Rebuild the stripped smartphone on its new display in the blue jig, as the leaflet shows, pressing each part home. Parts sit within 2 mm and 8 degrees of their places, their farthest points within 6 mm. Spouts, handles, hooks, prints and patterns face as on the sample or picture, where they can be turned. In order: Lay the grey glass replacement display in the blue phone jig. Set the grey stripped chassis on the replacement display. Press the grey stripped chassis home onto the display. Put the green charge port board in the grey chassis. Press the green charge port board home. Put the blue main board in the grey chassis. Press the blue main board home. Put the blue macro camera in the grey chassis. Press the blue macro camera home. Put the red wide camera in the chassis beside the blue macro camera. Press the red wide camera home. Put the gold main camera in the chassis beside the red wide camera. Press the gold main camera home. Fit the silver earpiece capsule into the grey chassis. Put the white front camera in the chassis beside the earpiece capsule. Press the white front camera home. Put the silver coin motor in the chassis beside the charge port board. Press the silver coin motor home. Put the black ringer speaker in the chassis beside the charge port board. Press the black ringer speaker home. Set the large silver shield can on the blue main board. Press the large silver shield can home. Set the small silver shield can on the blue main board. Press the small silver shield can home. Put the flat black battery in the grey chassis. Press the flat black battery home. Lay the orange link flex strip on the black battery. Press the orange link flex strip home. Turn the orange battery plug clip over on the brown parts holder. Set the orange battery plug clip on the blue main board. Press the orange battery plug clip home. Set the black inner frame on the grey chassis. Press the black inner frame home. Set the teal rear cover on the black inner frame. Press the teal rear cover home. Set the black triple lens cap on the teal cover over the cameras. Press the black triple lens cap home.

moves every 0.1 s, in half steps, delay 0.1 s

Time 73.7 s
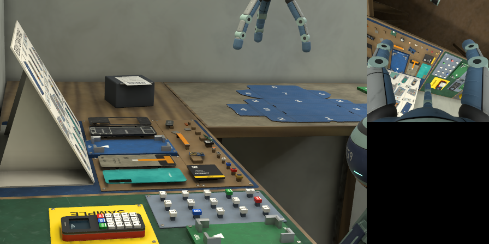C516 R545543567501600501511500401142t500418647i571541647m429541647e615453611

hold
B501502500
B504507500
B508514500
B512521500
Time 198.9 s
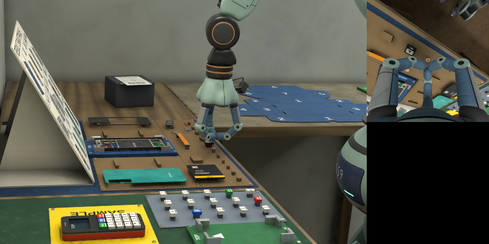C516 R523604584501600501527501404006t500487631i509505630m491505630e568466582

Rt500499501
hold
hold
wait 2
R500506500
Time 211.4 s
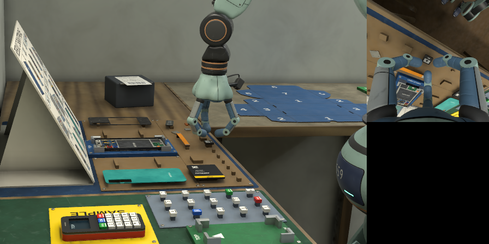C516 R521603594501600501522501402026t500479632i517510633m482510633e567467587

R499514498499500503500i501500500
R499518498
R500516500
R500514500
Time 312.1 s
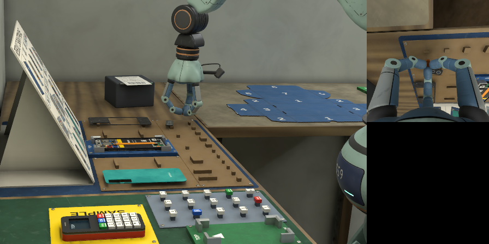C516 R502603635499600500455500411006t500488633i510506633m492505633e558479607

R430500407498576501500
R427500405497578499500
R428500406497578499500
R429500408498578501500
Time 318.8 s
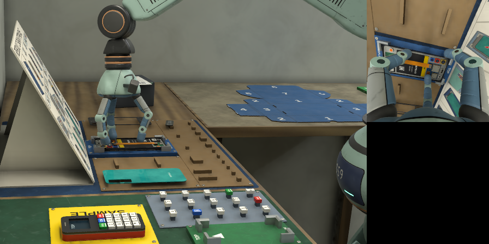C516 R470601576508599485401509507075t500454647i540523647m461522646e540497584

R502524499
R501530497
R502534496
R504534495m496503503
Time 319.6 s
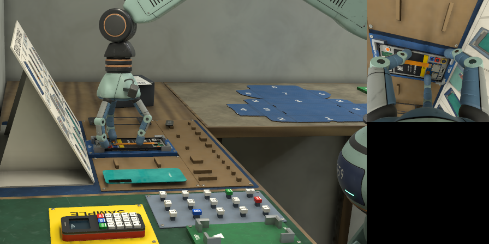C516 R469603577505599488401506508073t500454647i540523647m464520643e540497584

R504510495
R502498496m491507506
R502490496
R500488500
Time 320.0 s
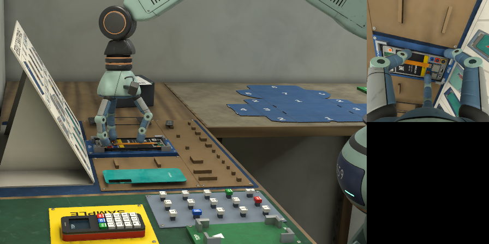C516 R470601576507599486401508508076t500454647i540523647m460523649e541496584

R499488503m495504500
R500492500m503498498
Rm505496497
R500500500m505496497
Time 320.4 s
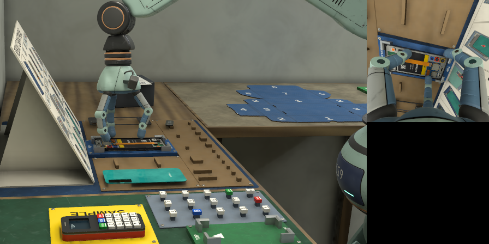C516 R470599576508598484401509508080t500454647i540523647m455527650e541496584

hold
hold
hold
hold
R499500510501490502500t500488500i510506500m490506500
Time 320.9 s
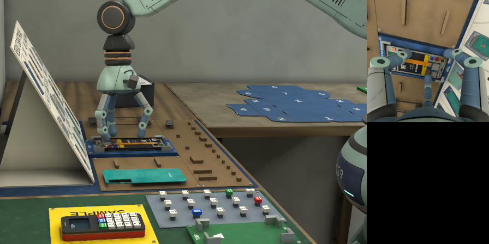C516 R470599576508598484401509508076t500454647i540523647m461523647e541496584

R498500523501476502500t500486500i512507500m487507500
R496500545504454502500t500488500
R493502564505434504500
R492504576506422506500
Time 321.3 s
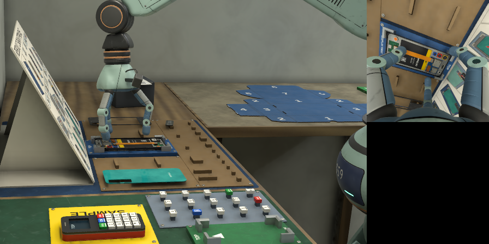C516 R469599584510599488402508482101t500441647i550529647m449529647e540498587

R492502584506414506500
R493502588505410508500
R493502588504410509500
R494502587501410509500
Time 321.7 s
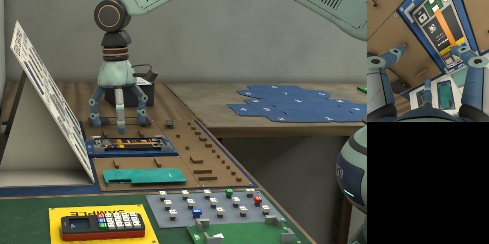C516 R468600600510599497427505432103t500440647i551530647m448530647e539499592

R494502587501410509500
R493502588501412509500
R494502583500418507500
R496502564499434506500
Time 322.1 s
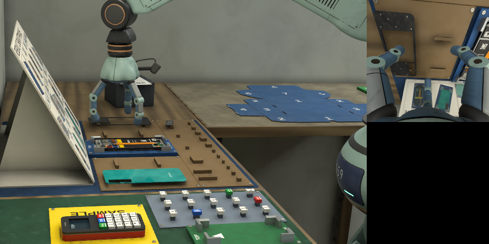C516 R466600621503600501493501400104t500440647i551530647m448530647e540501602

R497502543498454504500
R498504523499474503500
R498504508
R499502503500498500500
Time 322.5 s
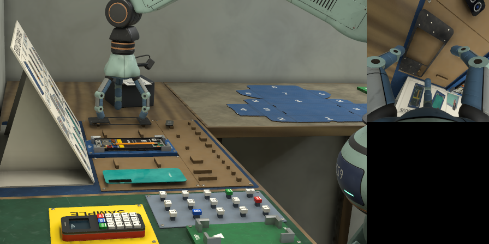C516 R465601630500600500522500402104t500440647i551530647m448530647e540502605

hold
hold
hold
hold
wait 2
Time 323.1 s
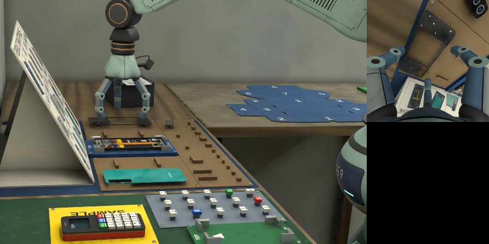C516 R465601630500600500523500403104t500440647i551530647m448530647e540502606

R500506500
R502512499499502498500
R501516497
R500516500
R500514500502500499500
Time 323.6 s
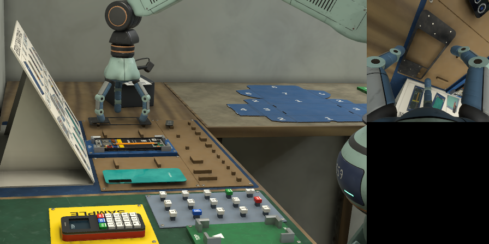C516 R465603630501600499522499403104t500440647i551530647m448530647e540503606

R500512500
R500508500
R500504500
hold
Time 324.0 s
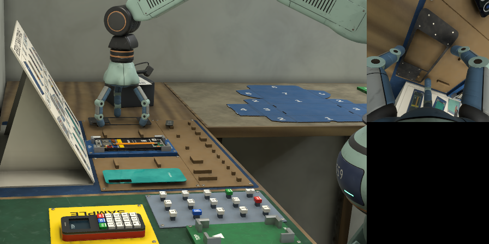C516 R465606630502600500522500403104t500440647i551530647m448530647e539505606

hold
Rt500507500i496498500m505497500
Rt500513500i491495500m510494500
Ri490494500m510494500
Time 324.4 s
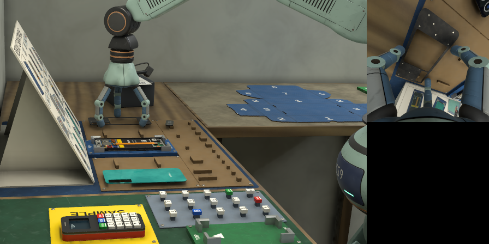C516 R465606630501600500522500403099t500443647i550529647m450529647e539505606

Rt500497500i491494500m510494500
Ri495496499m505497499
Rt500499500i496497500m504497500
Rt500507499i494497499m506496499
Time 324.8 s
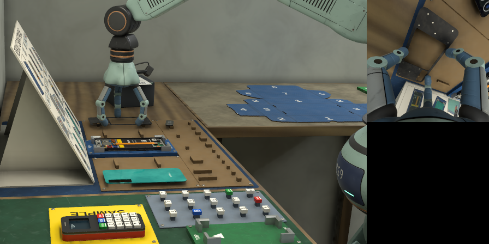C516 R465605630501600500522500403084t500445647i541524647m459524647e539505606

Ri494497499m506496499
Rt500508499i494497499m507496499
Rt500508499i495497499m507495499
Rt500509500m507494500
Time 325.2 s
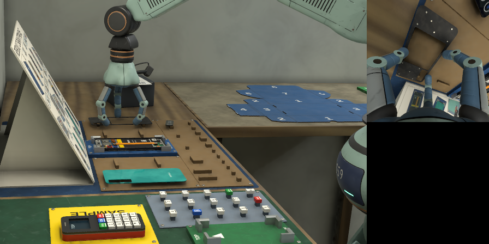C516 R465606630501600500522500403076t500448646i535521646m462524646e539505606

R500500500
R500492500
R502484499
R502476492
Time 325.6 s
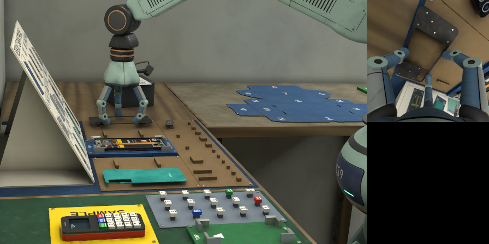C516 R465605630501600500522500403075t500449647i535522646m463524647e539504606

R505472478
R510480449500502500500
R515492419
R519500400500502500500
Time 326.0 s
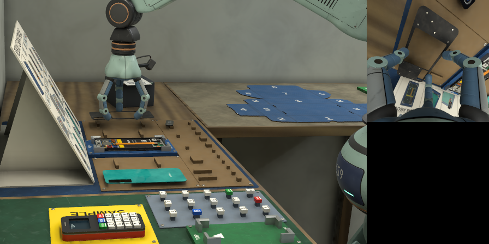C516 R467600622501600500521500402075t500449647i535522646m463524647e541499602

R520500394
R521500392497502499500
R522500391
R521500396500502500500
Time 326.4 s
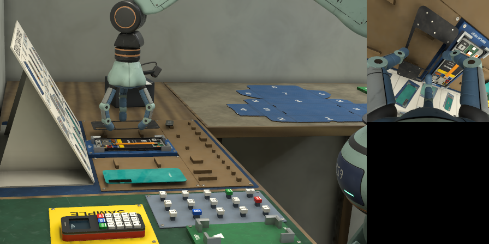C516 R472600595501600500520500402075t500449647i535522646m463524647e544490588

R520500402500502500500
R513500425
R510500453
R505500478
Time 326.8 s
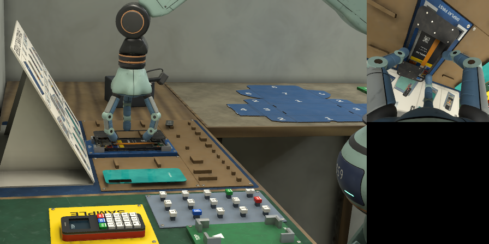C516 R475600579501600500519500402075t500449647i535522646m463524647e546488581

hold
hold
hold
R500500500500502500500
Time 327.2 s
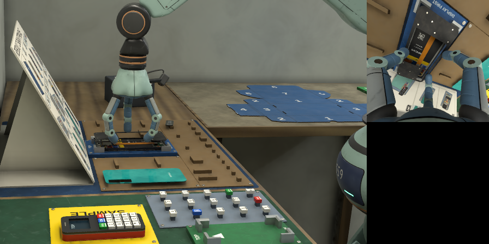C516 R475600578501600500519500402075t500449647i535522646m463524647e546488580

hold
hold
R501502502500498500500
R502506503
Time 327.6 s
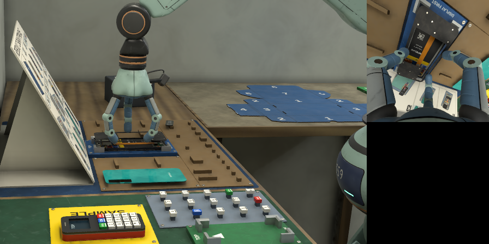C516 R475600578501600500518500402075t500449647i535522646m463524647e546488580

R502508503501498502500
R501508502
R500508500
R500508500
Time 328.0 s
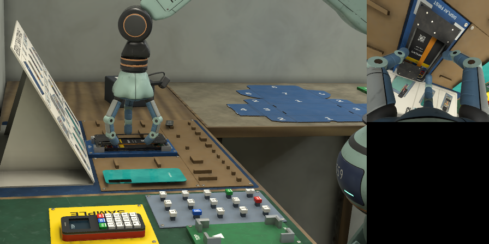C516 R476602578500600500520500402075t500449647i535522646m463524647e546488580

R498506501
R500504500
R500504500
hold
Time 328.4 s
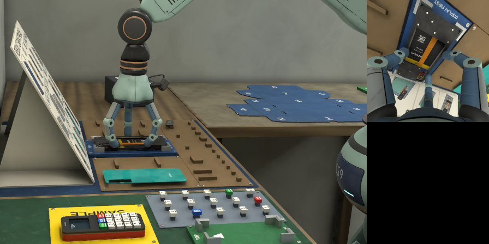C516 R476603578500600500520500402075t500449647i535522646m463524647e546489580

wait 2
Rt500507500i499497500m504495499
Rt500501500i505501501m497499500
Rt500495500i513505501m489503500
Rt500493500i516507501m487505500
Rt500492500m487505500
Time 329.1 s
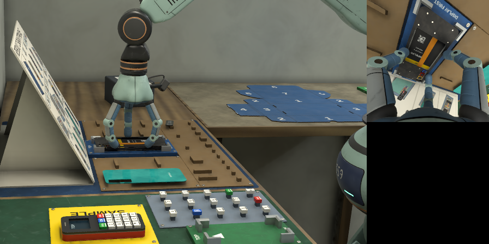C516 R476603578500600500520500402084t500447647i542524647m458525647e546489580

Rt500496500m494503500
Rt500499500
hold
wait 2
R500494500
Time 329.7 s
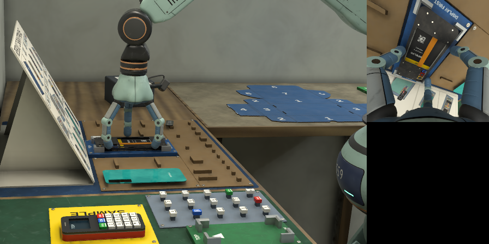C516 R476603578500600500520500402100t500442647i550529647m450529647e546489580

R500486500
R497482507503500501500
R496482517506498501500
R496488531513496501500
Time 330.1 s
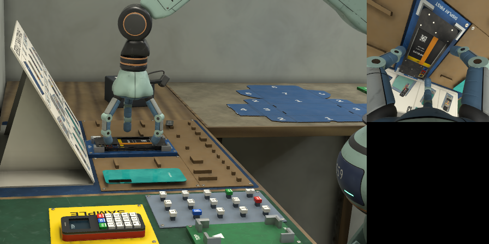C516 R475600580500600502520502402100t500442647i550529647m450529647e547487581

R494496542518496503500
R493500540517498504500
R494500532513498501500
R496500517507498500500
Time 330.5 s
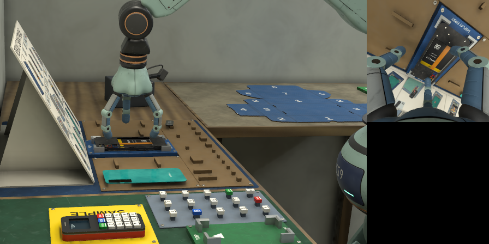C516 R474599588498599513522513403100t500442647i550529647m450529647e547487581

R498500504
R500500500
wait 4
R500504500502500499500
R500510500
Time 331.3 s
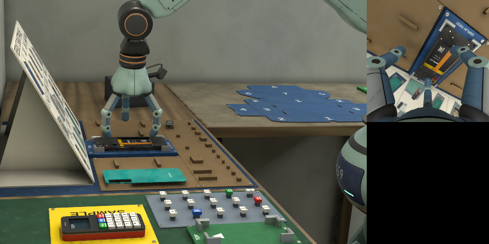C516 R474599589498599515523515404100t500442647i550529647m450529647e546488581

R500510500
R500508500
R500510500
R500512500
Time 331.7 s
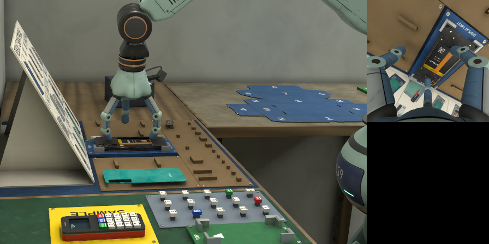C516 R474601589498599515523515404100t500442647i550529647m450529647e546489581

R500516500
R500526500i499500500
R501532502m500501500
R501538502m499501500
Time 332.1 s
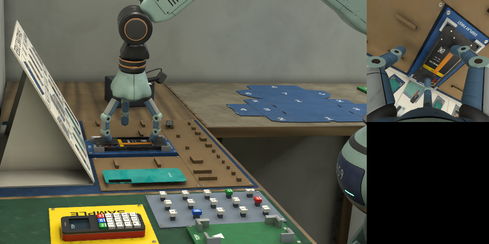C516 R473602589497599514523515404100t500442647i552528646m450528646e545489581

R501538502i498501501
R501540502506502498500m499502502
Ri497502502m499503502
R502536503i497503503
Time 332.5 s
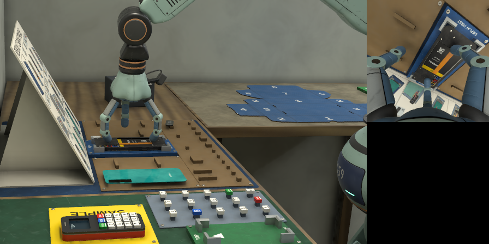C516 R473603589498599513522513403100t500442647i552527645m450527645e545490582

R500526504i496504503m499504503
R499516503
R500502500
R500492500
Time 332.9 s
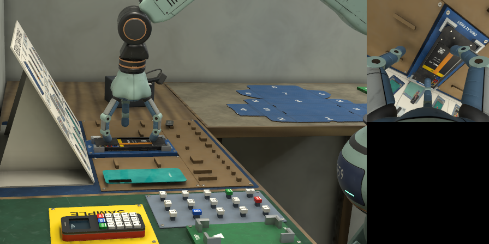C516 R474602589498599513522513403101t500442647i551529647m450529647e545489582

R499486498
R500484500i501499500m500500499
Ri502498499m501498499
R500498500
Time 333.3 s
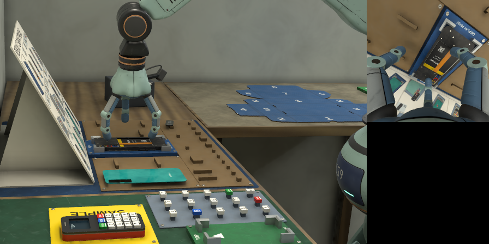C516 R474600589498599515522515404101t500442647i548531648m449531648e546488581

hold
hold
hold
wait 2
R503500486t500498500i502501500m498501500
